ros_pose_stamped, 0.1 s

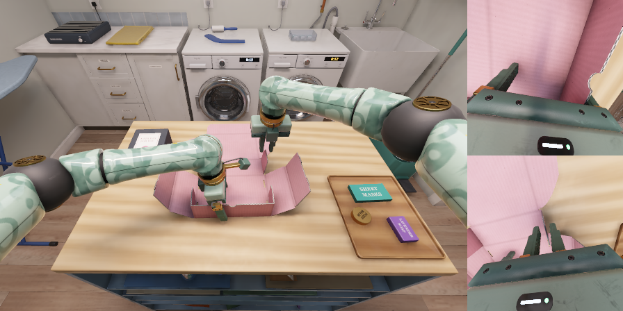R 601 -107 86, 7 -1 -100, 3 -100 1, 20. L 448 29 16, 0 -18 -98, -100 -1 0, 101. Base. Head 0 47. Camera 129 0 554, 68 0 -73, 0 -100 0
right_pose: {position: {x: 0.6008, y: -0.1074, z: 0.0864}, orientation: {x: 0.999, y: 0.014, z: 0.036, w: 0.004}}
right_gripper: {position: 0.0199}
left_pose: {position: {x: 0.4479, y: 0.0295, z: 0.0164}, orientation: {x: 0.709, y: -0.699, z: 0.061, w: 0.064}}
left_gripper: {position: 0.1014}
base: {forward: 0.0000, left: 0.0000, turn_left: 0.000}
head: {pan: -0.001, tilt: 0.821}

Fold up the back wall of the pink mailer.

right_pose: {position: {x: 0.6031, y: -0.1055, z: 0.0669}, orientation: {x: 0.999, y: 0.014, z: 0.040, w: -0.001}}
right_gripper: {position: 0.0159}
left_pose: {position: {x: 0.4511, y: 0.0304, z: 0.0089}, orientation: {x: 0.709, y: -0.700, z: 0.050, w: 0.074}}
left_gripper: {position: 0.1017}
base: {forward: 0.0001, left: 0.0000, turn_left: 0.000}
